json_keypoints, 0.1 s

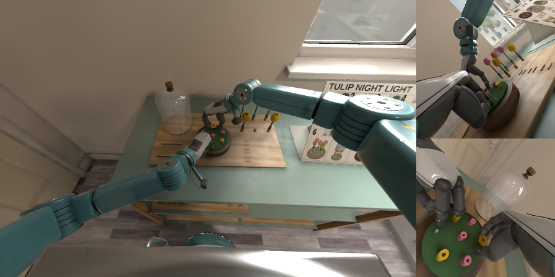R 570 -13 62, 0 -1 -100, 42 91 -1, 27, tips 15 26 124, 24 68 125, 6 68 125. L 477 7 54, 49 -24 -84, -76 35 -55, 0, tips 21 -44 80, 18 -43 122, 6 -43 74. Base. Camera 143 2 548, 59 1 -80, 2 -100 0
{"right": {"points": [569.7, -11.5, 181.6, 560.2, -34.0, 61.9, 579.6, 8.4, 61.4], "thumb": [14.9, 25.9, 124.1], "index": [24.1, 67.5, 125.5], "middle": [6.5, 67.5, 124.8]}, "left": {"points": [417.7, 35.6, 154.4, 469.2, 10.8, 48.4, 484.4, 3.8, 59.4], "thumb": [21.3, -44.1, 80.4], "index": [18.1, -42.7, 122.4], "middle": [5.9, -43.3, 74.5]}, "base": [0.0, 0.0, 0.000]}

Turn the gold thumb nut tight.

{"right": {"points": [570.4, -11.6, 181.6, 568.5, -36.0, 61.9, 573.4, 10.5, 61.4], "thumb": [15.3, 25.4, 124.1], "index": [24.0, 67.0, 125.4], "middle": [6.5, 67.6, 124.7]}, "left": {"points": [418.0, 36.1, 143.9, 467.9, 12.9, 36.8, 483.3, 5.7, 47.4], "thumb": [21.2, -44.6, 80.1], "index": [20.4, -33.2, 117.4], "middle": [6.6, -42.9, 75.2]}, "base": [0.0, 0.1, 0.000]}
